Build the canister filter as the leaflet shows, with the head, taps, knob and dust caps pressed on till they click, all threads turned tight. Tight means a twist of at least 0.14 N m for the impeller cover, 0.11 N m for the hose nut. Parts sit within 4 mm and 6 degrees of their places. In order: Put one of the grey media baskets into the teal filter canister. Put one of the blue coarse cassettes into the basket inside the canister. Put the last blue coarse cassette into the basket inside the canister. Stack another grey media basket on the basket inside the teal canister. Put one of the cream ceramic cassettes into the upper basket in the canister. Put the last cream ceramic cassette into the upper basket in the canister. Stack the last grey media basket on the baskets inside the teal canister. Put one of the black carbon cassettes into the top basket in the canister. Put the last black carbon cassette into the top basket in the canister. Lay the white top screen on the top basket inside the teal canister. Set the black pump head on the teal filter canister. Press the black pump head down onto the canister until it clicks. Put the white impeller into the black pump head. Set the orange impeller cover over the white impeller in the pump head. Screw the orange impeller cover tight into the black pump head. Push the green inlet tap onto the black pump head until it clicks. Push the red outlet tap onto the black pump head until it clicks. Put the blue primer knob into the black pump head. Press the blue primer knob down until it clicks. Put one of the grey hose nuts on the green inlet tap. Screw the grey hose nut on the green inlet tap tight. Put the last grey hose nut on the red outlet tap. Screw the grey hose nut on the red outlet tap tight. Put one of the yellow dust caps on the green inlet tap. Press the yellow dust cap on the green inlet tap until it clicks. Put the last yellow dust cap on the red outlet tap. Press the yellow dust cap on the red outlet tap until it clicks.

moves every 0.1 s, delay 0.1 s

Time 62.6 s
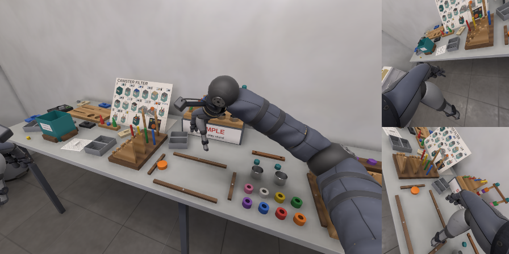C531 R507580371500600500467500595096t515488623i521606624m504606625r487607622l472604602e585569328 L394579323500600500533500405096t515512623i521394624m504394625r487393622l472396602e368573240 E481531

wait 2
R499501499499500501500
R498502497498500502500
R497503495496501503500
R496503494495501504500e503498499
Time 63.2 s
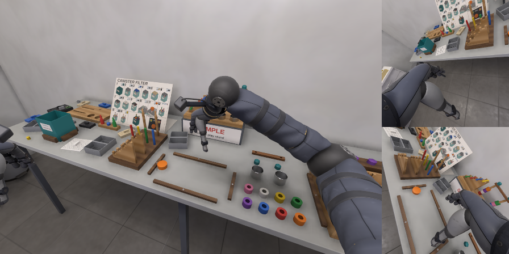C531 R506581369497600497468502595096t515488623i521606624m504606625r487607622l472604602e585570328 L394579323500600500533500405096t515512623i521394624m504394625r487393622l472396602e368573240 E481531

R495504492493501506500e506496498
R494504490492502507500e505498498
R493506488490502508500e504500498
R492506486488503509500e504499498
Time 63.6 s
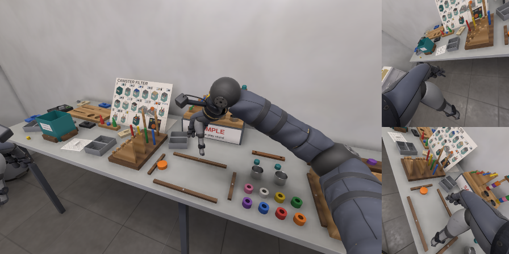C531 R503583365487598485470511595096t515488623i521606624m504606625r487607622l472604602e587569327 L394579323500600500533500405096t515512623i521394624m504394625r487393622l472396602e368573240 E481531

R491505484486504510500e507499497
R490503482484504511500e507498497
R490502480482505512500e508500496
R490501479480507512500e508499496
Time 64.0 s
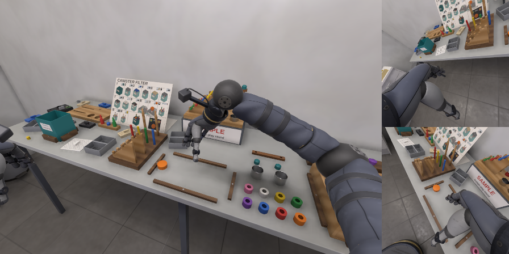C531 R498585356470588464473529592096t515488623i521606624m504606625r487607622l472604602e590568326 L394579323500600500533500405096t515512623i521394624m504394625r487393622l472396602e368573240 E481531

R490499478478508512500e507501496
R490495477476509513500e507499496
R490492477473511513500e509499495
R491488478471512512500e509499495
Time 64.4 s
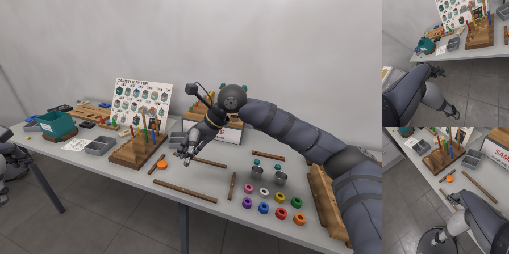C531 R493582345448563442477556580096t515488623i521606624m504606625r487607622l472604602e593568324 L394579323500600500533500405096t515512623i521394624m504394625r487393622l472396602e368573240 E481531

R492485480469513512500e510499494
R492482482466513512500e510498494
R493478486463514511500e510498494
R495474490461515510500e511499493
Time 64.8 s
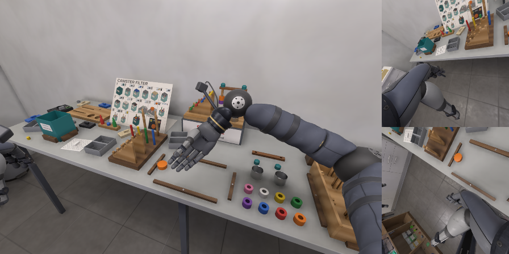C531 R488572337428519433478585547096t515488623i521606624m504606625r487607622l472604602e597567321 L394579323500600500533500405096t515512623i521394624m504394625r487393622l472396602e368573240 E481531

R497472494459516509500e510499493
R499471499457516509500e511499492
R502470506455515508500e511498492
R505470512453515508500e512497491
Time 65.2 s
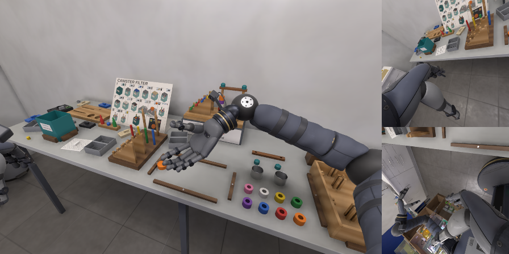C531 R487558337414471457472596492096t515488623i521606624m504606625r487607622l472604602e602567318 L394579323500600500533500405096t515512623i521394624m504394625r487393622l472396602e368573240 E481531

R507472517451514507500e511500491
R509473522449513507500e511498491
R511473527450513509500e512497490
R514471532454513512500e510499491
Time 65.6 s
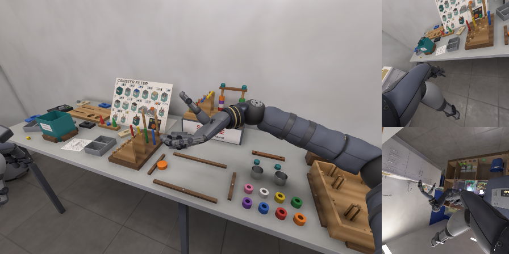C531 R491544349415448509454563437096t515488623i521606624m504606625r487607622l472604602e607565314 L394579323500600500533500405096t515512623i521394624m504394625r487393622l472396602e368573240 E481531

R516470535457513514500e511499490
R519473537458513514500e511497490
R521480537458513513500e510498490
R523488536457512513500e511498489
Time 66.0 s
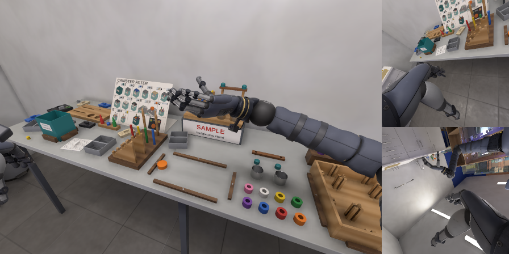C531 R500533367432455558433504425096t515488623i521606624m504606625r487607622l472604602e612564310 L394579323500600500533500405096t515512623i521394624m504394625r487393622l472396602e368573240 E481531

R524497535457511513500e508498491
R523502531460511511500e508498491
R519504524466512507500e507497492
R516504514473514500500e507498492
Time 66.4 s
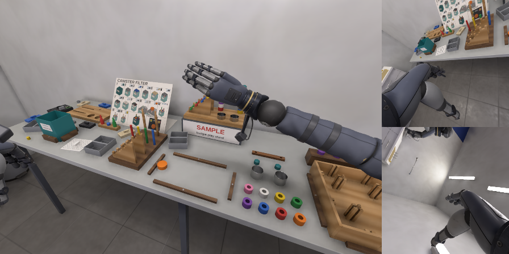C531 R510535382450491586426454452096t515488623i521606624m504606625r487607622l472604602e615563306 L394579323500600500533500405096t515512623i521394624m504394625r487393622l472396602e368573240 E481531

R520505507480514494500e508498489
R531507505485515490500e513497484 Le500500500
R543509502487516487500e516496477
R552510499488516485500e517493473
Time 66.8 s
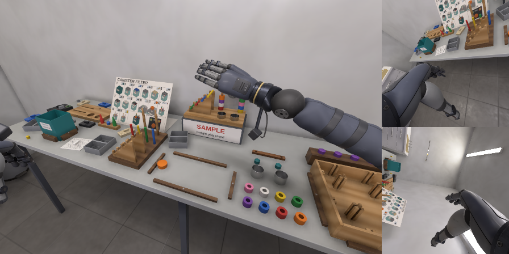C531 R524539385472519594412457482096t515488623i521606624m504606625r487607622l472604602e621562299 L394579323500600500533500405096t515512623i521394624m504394625r487393622l472396602e368573240 E481531

R554511493489514483500e517492471
R553509487489512482500e517490471
R550508482489511481500
R545509476488509482500
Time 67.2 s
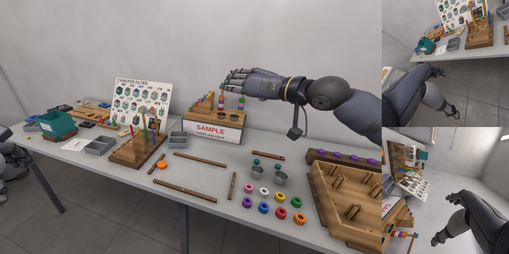C531 R548544380498539592402481505096t515488623i521606624m504606625r487607622l472604602e628557286 L394579323500600500533500405096t515512623i521394624m504394625r487393622l472396602e368573240 E481531

R538515471481508490500e509488473
R526522468471510502500e507486478 Le499498498
R514525469467512510500e503487485
R506523473469512513500e501490491
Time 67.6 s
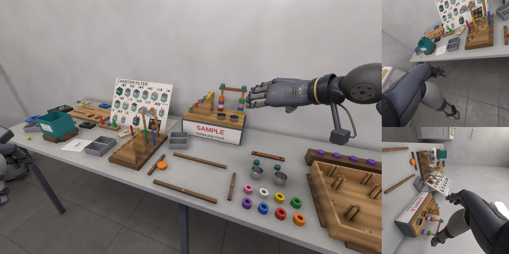C531 R561555366510570571404489524096t515488623i521606624m504606625r487607622l472604602e631552276 L394579323500600500533500405096t515512623i521394624m504394625r487393622l472396602e368573240 E481531

R503517475472512512500e501492493
R502513475475512510500e500491495
R501510475477511509500e500493496
R500508476479510508500e500492495
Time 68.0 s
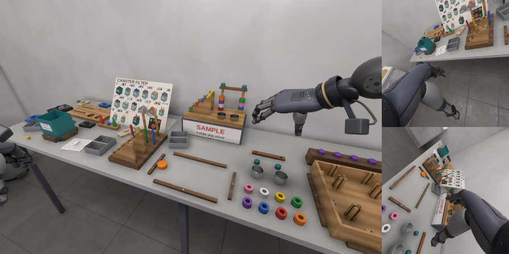C531 R562562353506593537412488546096t515488623i521606624m504606625r487607622l472604602e632548273 L394579323500600500533500405096t515512623i521394624m504394625r487393622l472396602e368573240 E481531

R500506479481509506500e500493496
R499504482484508504500e500495498
R499503484486507503500e500495498
R499502486488506503500e499493498
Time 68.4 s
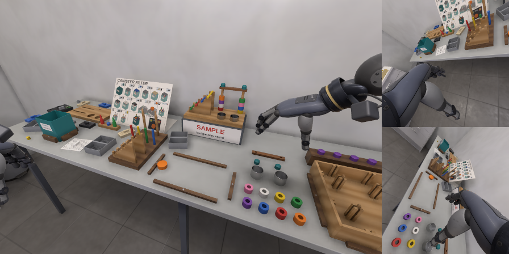C531 R561564344502599512419495559096t515488623i521606624m504606625r487607622l472604602e632545272 L394579323500600500533500405096t515512623i521394624m504394625r487393622l472396602e368573240 E481531

R499501489491504502500
R499501492494503501500
R500501495495502501500
R500500497
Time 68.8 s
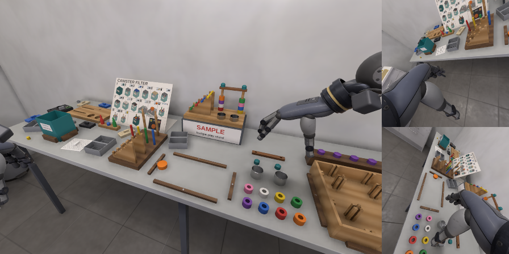C531 R561564339500600501422500563096t515488623i521606624m504606625r487607622l472604602e631544271 L394579323500600500533500405096t515512623i521394624m504394625r487393622l472396602e368573240 E481531

R500500499499501500500
hold
hold
R500499500 L500499500
R500494500e500494499 L500494500e500495500
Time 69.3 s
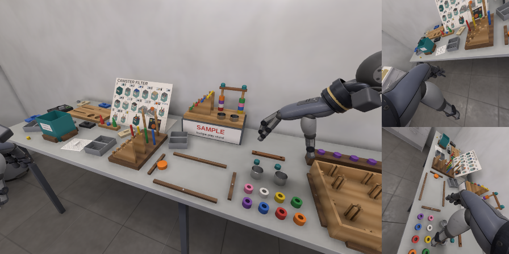C531 R561564339500600500423500564096t515488623i521606624m504606625r487607622l472604602e631544271 L394579323500600500533500405096t515512623i521394624m504394625r487393622l472396602e368573240 E481531

R500487500e500485499 L500487500e500487500
R500480500e500481500 L500479499e500481500
R500474499e500483504 L500474499e500478502
R500475500e500483503 L500476500e500478502
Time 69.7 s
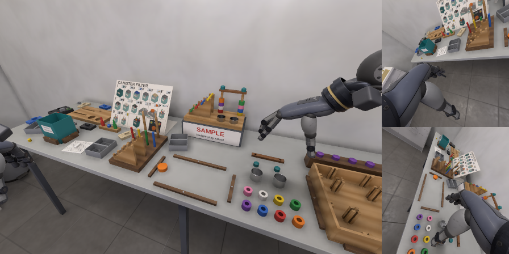C531 R561563339500600500423500564096t515488623i521606624m504606625r487607622l472604602e631543272 L394578323500600500533500405096t515512623i521394624m504394625r487393622l472396602e368571241 E481531

R500481501e500482501 L500481501e500481501
R500484500e500482499 L500483500e500483500
R500483500e500483499 L500483500e500483500
R500484500e500484500 L500485499e500484499
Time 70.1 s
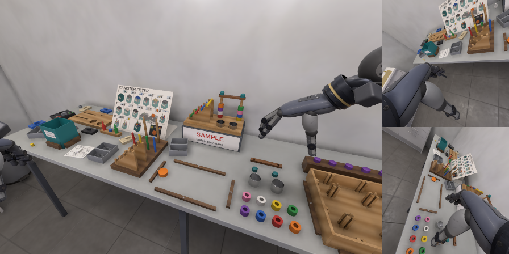C531 R561562339500600500423500564096t515488623i521606624m504606625r487607622l472604602e631543272 L394577323500600500533500405096t515512623i521394624m504394625r487393622l472396602e368571241 E481531

R500484500e500483500 L500484500e500484499
R500483500e500481499 L500483500e500483500
R500486500e501481497 L500486500e500484499
R500493500e501485496 L500493500e500489497
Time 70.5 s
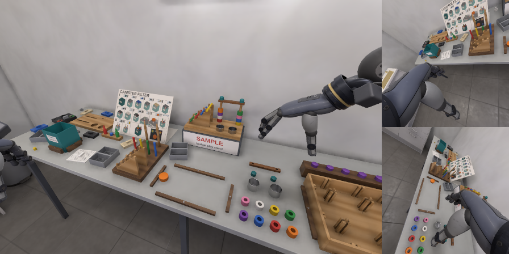C531 R561563339500600500423500564096t515488623i521606624m504606625r487607622l472604602e631543272 L394577323500600500533500405096t515512623i521394624m504394625r487393622l472396602e368572241 E481531

Re501494497
hold
L500500500
R500499500
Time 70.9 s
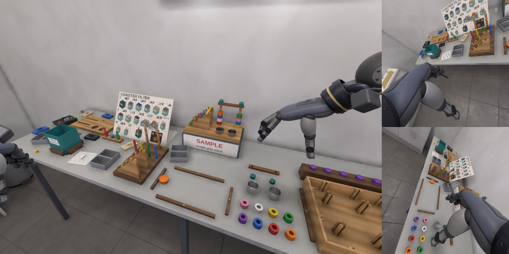C531 R561564339500600500423500564096t515488623i521606624m504606625r487607622l472604602e631544271 L394579323500600500533500405096t515512623i521394624m504394625r487393622l472396602e368573240 E481531

hold
B500500506
B500500516
B500500529
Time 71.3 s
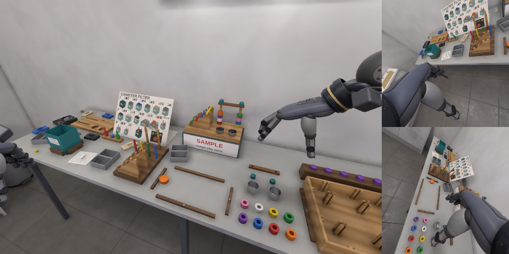C531 R561564339500600500423500564096t515488623i521606624m504606625r487607622l472604602e631543272 L394579323500600500533500405096t515512623i521394624m504394625r487393622l472396602e368573239 E481531

R498500500 L498500499 B500500541
R497500500 B500500552
L498500499 B500500561
R499499500 L499500499 B500500567
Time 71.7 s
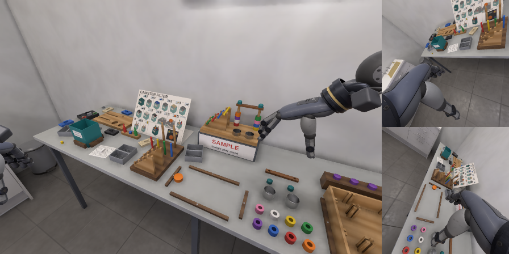C531 R560564339500600500423500564096t515488623i521606624m504606625r487607622l472604602e630544275 L394579323500600500533500405096t515512623i521394624m504394625r487393622l472396602e367573236 E481531

R499499500500499500500 B500500572
L500500499 B500500575
B500500576
B500500574
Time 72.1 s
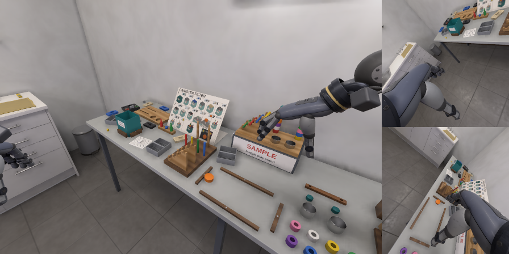C531 R560564339500600500422500563096t515488623i521606624m504606625r487607622l472604602e629544276 L393579322500600500533500405096t515512623i521394624m504394625r487393622l472396602e367573235 E481531

B500500571
B500500565
B500500558
B500500548
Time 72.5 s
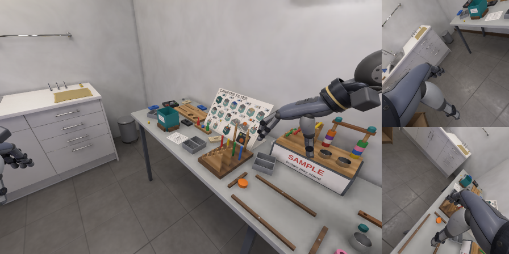C531 R560564339500600500422500563096t515488623i521606624m504606625r487607622l472604602e630544275 L394579322500600500533500405096t515512623i521394624m504394625r487393622l472396602e368573237 E481531

R502500500 B500500538
L501499501 B500500526
B500500514
R502500499500501500500 L502500501 B501500504
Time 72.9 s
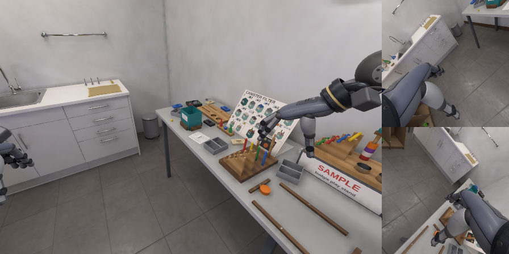C531 R561564339500600500422500563096t515488623i521606624m504606625r487607622l472604602e631544272 L394579323500600500533500405096t515512623i521394624m504394625r487393622l472396602e368573240 E481531

B505500500
B510500499
B516500499
B521500499
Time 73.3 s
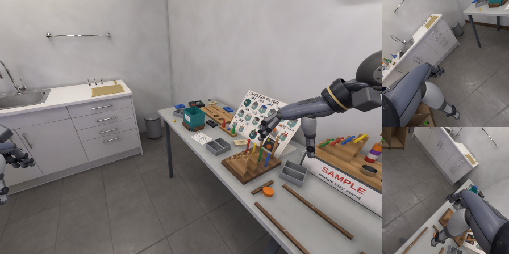C531 R561564339500600500423500564096t515488623i521606624m504606625r487607622l472604602e631544273 L394579323500600500533500405096t515512623i521394624m504394625r487393622l472396602e367573242 E481531

B526500500
B531500500
B536500500
B540500500
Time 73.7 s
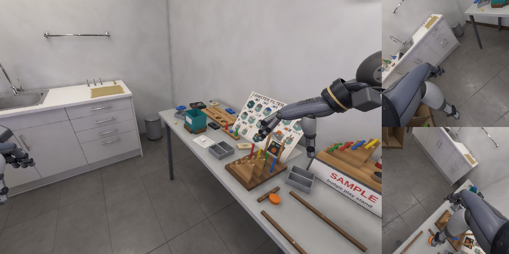C531 R561564339500600500423500564096t515488623i521606624m504606625r487607622l472604602e630544274 L394579323500600500533500405096t515512623i521394624m504394625r487393622l472396602e367573243 E481531

B544500500
B549500500
B553500500
B556500500
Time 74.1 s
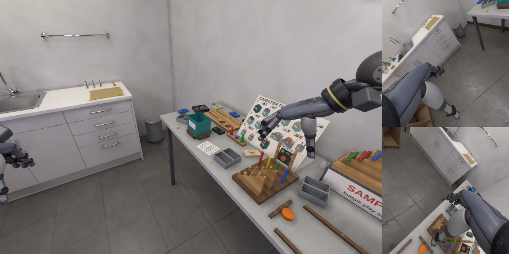C531 R561564339500600500423500564096t515488623i521606624m504606625r487607622l472604602e630544275 L394579323500600500533500405096t515512623i521394624m504394625r487393622l472396602e367573243 E481531

B560500500
B563500501
B565500501
B567500500
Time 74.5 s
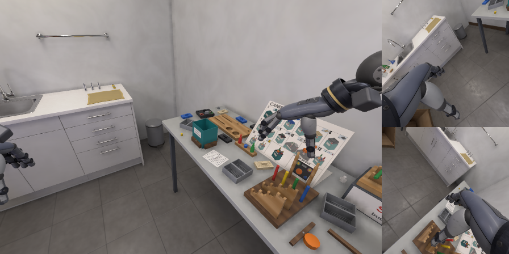C531 R561564339500600500423500564096t515488623i521606624m504606625r487607622l472604602e630544275 L394579323500600500533500405096t515512623i521394624m504394625r487393622l472396602e367573244 E481531

B570500500
B572500500
L500500501 B572500500
B573500500
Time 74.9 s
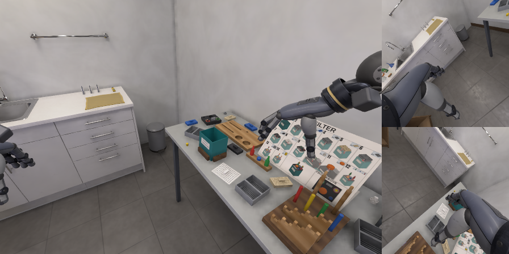C531 R561564339500600500423500564096t515488623i521606624m504606625r487607622l472604602e630544275 L394579323500600500533500405096t515512623i521394624m504394625r487393622l472396602e367573244 E481531

B574500500
B574500500
B573500500
B572500500
